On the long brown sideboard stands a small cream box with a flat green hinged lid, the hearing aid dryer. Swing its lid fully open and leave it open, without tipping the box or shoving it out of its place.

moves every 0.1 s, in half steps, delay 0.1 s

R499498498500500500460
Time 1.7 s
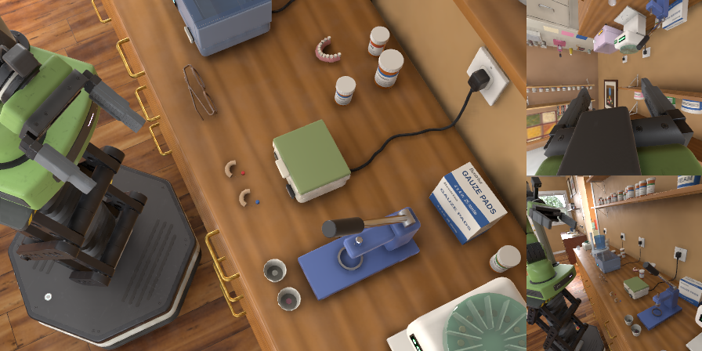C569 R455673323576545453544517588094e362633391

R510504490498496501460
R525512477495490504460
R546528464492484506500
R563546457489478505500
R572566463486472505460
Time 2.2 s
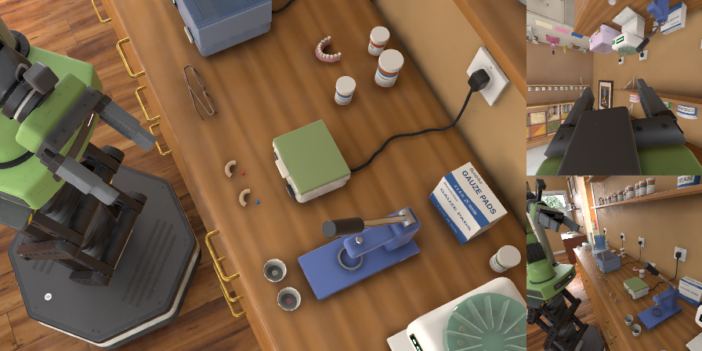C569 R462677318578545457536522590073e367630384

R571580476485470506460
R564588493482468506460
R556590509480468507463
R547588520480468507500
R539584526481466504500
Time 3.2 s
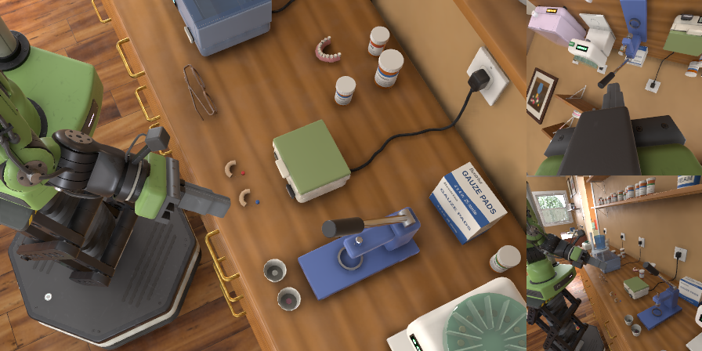C569 R487718323588546490482553583000e407635341

R513558535478468504500
R512556533478468504500
R510556535478468504500
R509554536478468504500
R507552534476468505500
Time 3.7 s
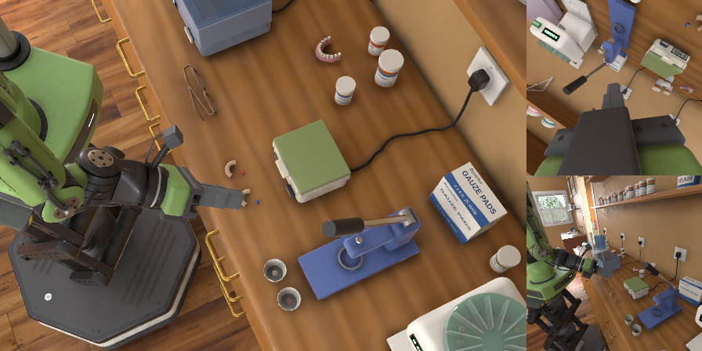C569 R491734332587549505459567562000e418647327

R506550533476470505500
R505548534476470505500
R503548535476470505500
R502548533477470506500
R502548533479470505500
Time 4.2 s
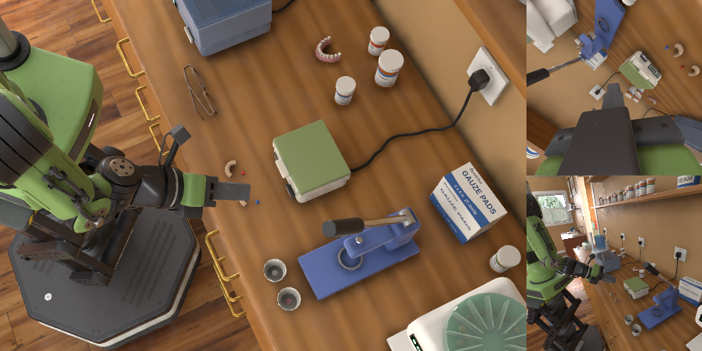C569 R492747341582555518443575534000e426657322

R502546533476470505500
R502546533476470505500
R500546534476470505500
R499548533476470505500
R497548534476470505500
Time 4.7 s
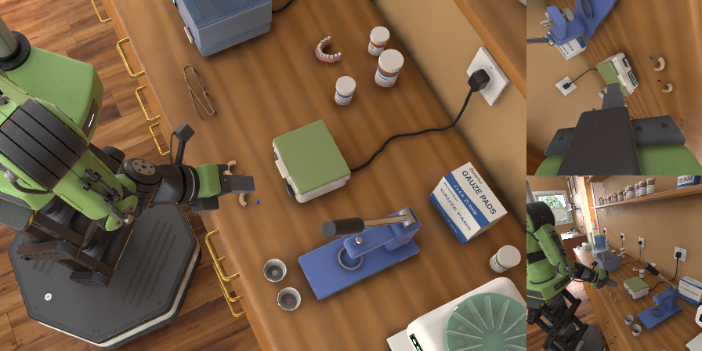C569 R494760349573562527435576501000e434664323

R497546534476472505500
R497544534479474505500
R498536528482480503500
R495528521487486502500
R497514512491492501500
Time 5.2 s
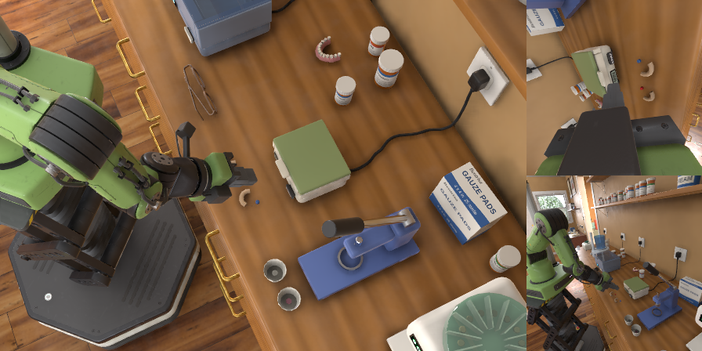C569 R493772357565570530435571473000e442669328

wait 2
R497498500
hold
R497498500
R496496498
hold
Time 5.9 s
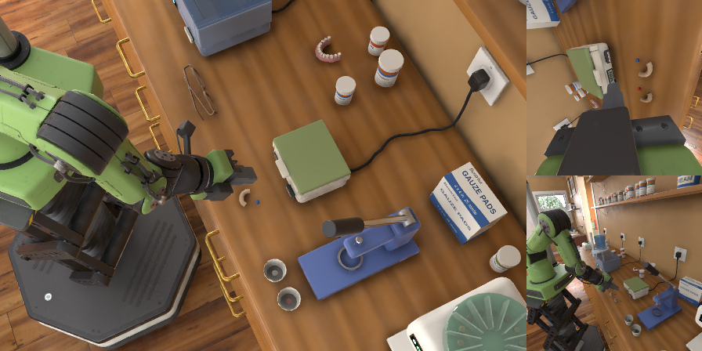C569 R493773359564571530435570470000e444670330

hold
hold
R511514505
R524528510
R534536513
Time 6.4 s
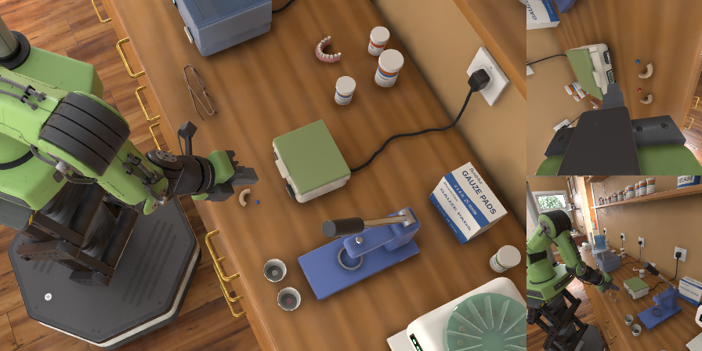C569 R495775359563571530435570470000e444671330

R534534513
R533528511
R531518512
R525508511
R521500512
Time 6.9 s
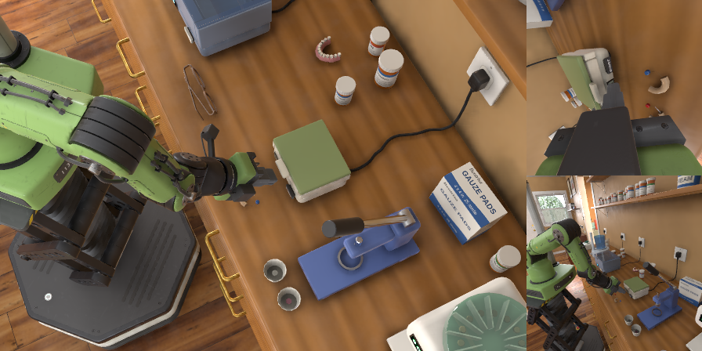C569 R504783362563571530435570470000e450680333

R515490507
R510482503
R504476502
R498472501
R498464501
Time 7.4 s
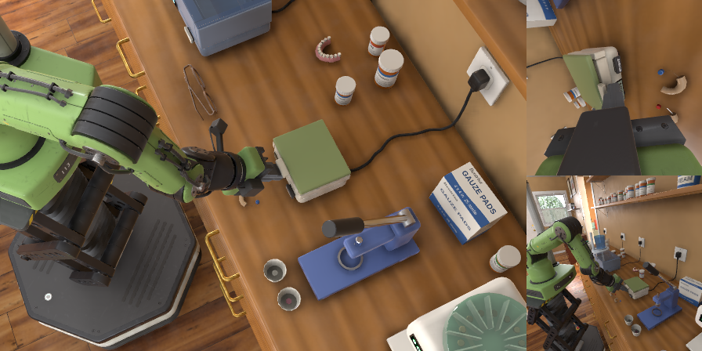C569 R507780364563571529435570470000e451678336

R501458502
R507448503
R511438505502500499500
R519432509502500496500
R528430512502500496500
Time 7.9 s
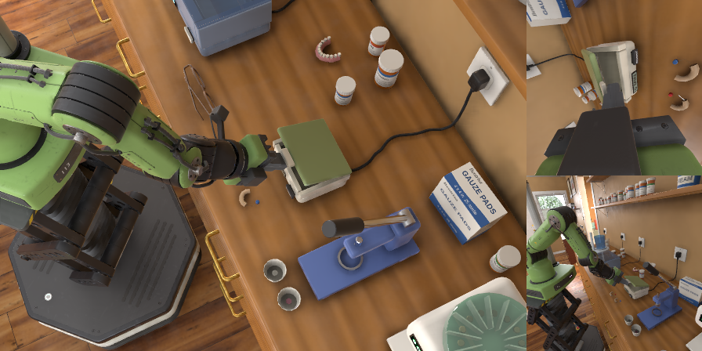C569 R509767365564571530436570470000e447668339

R538434519502500496500
R548438522501500494500
R553448526503500493500
R559456527
R559466527502500496500
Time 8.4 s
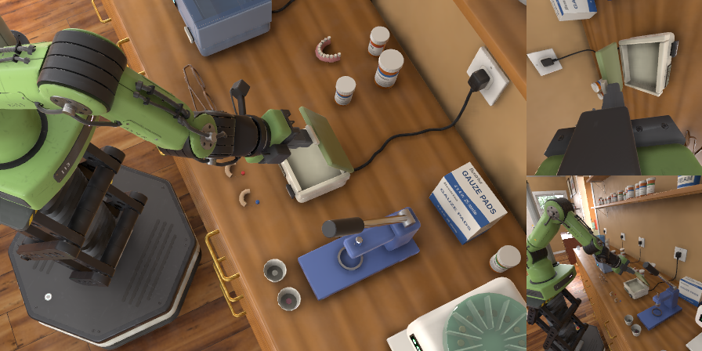C569 R520753370567568531439574472000e444660345

R556476526502500496500
R548486522502500496500
R540492521
R531496515
R524498512
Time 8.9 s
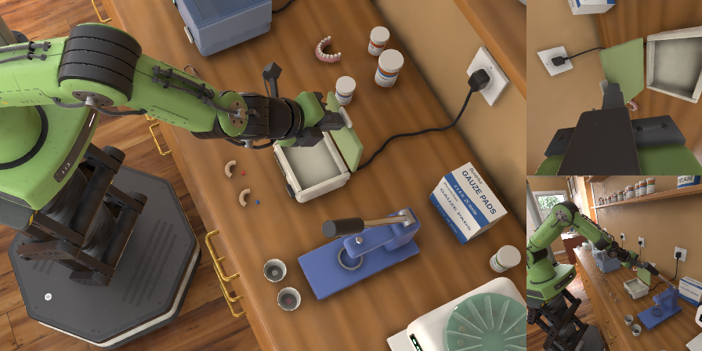C569 R534749376568566532440575472000e448664350

R517498507
R514498505
R507498503
hold
hold
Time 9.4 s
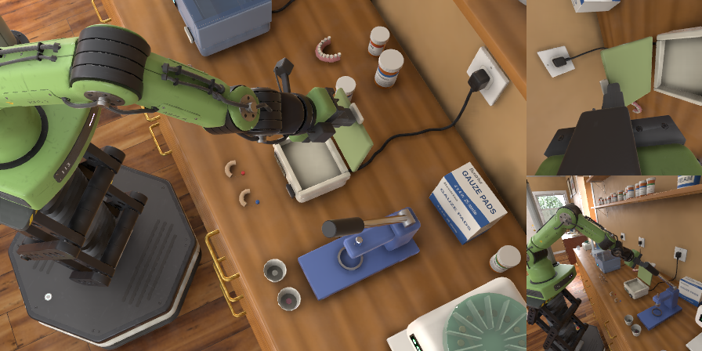C569 R538749378568566532440575472000e450666352

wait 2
R481494491
R460490482500500500540
R437486471498500501540
R423480465498500501540
R414472459498500504540
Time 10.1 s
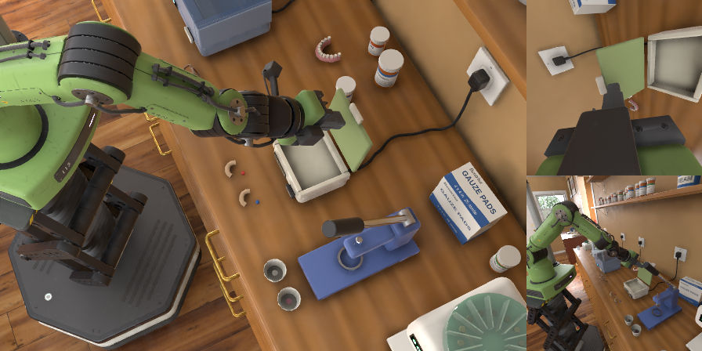C569 R531748375568566532440575472000e447662350

R411468456498500504540
R416466459498500504540
R428468466500500503540
R445472475500498503540
R463480483500498503539
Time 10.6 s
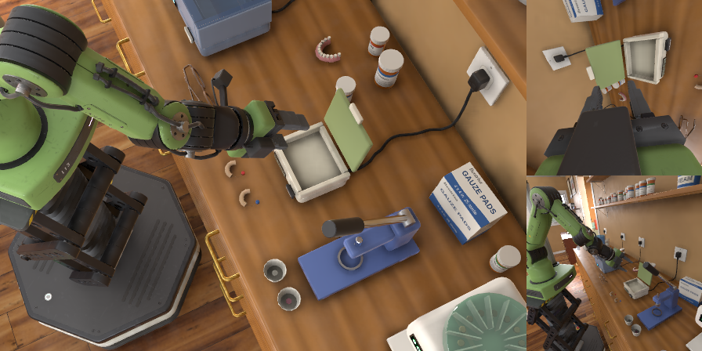C569 R511741366567568530438573471055e433649345

R480488490
R492496496
hold
hold
hold
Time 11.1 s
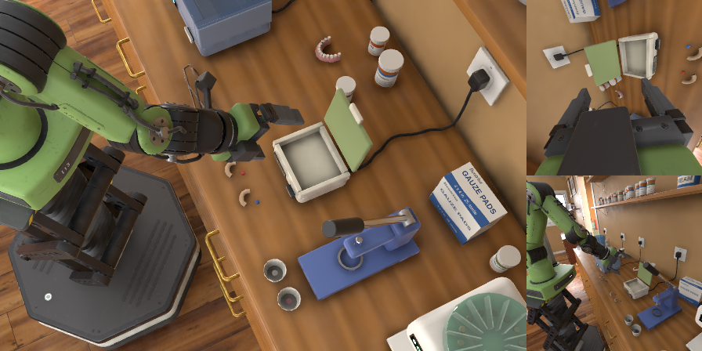C569 R506738363565569531438572470094e430646344

hold
hold
hold
hold
hold
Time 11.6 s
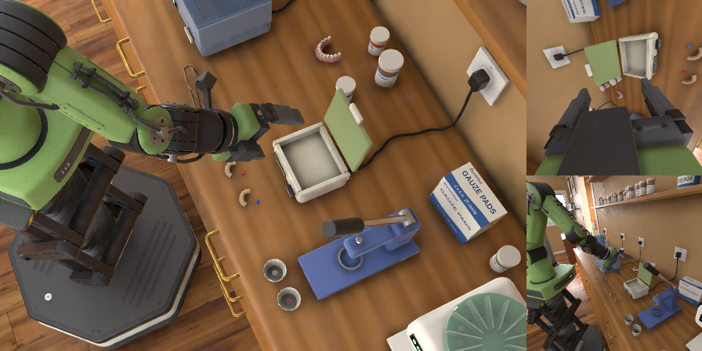C569 R506738363565569531438572470094e430646344

hold
hold
